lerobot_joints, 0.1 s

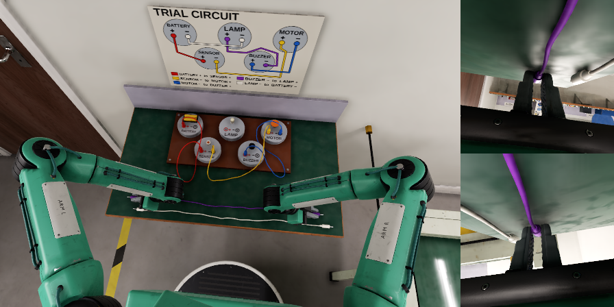R joints 88 26 -132 112 72 -102 3, 437 -283 15, 1 -77 -64, 100 1 0, 11. L joints 90 37 -136 115 64 -100 -3, 435 367 15, -1 77 -64, -100 -1 0, 11. Torso joints 579. Camera 167 -13 1047, 42 5 -91, 10 -100 -1
{"right_j1.pos": 88.3, "right_j2.pos": 25.5, "right_j3.pos": -132.2, "right_j4.pos": 112.0, "right_j5.pos": 72.1, "right_j6.pos": -101.9, "right_j7.pos": 3.4, "right_grip.pos": 10, "left_j1.pos": 90.2, "left_j2.pos": 37.3, "left_j3.pos": -135.7, "left_j4.pos": 114.9, "left_j5.pos": 64.2, "left_j6.pos": -99.9, "left_j7.pos": -2.6, "left_grip.pos": 10, "t1.pos": 578.9}

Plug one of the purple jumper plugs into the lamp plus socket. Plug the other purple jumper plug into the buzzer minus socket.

{"right_j1.pos": 89.2, "right_j2.pos": 26.6, "right_j3.pos": -131.4, "right_j4.pos": 113.1, "right_j5.pos": 72.2, "right_j6.pos": -101.3, "right_j7.pos": 3.5, "right_grip.pos": 0, "left_j1.pos": 91.3, "left_j2.pos": 38.5, "left_j3.pos": -135.0, "left_j4.pos": 116.1, "left_j5.pos": 64.7, "left_j6.pos": -99.4, "left_j7.pos": -3.2, "left_grip.pos": 0, "t1.pos": 578.6}
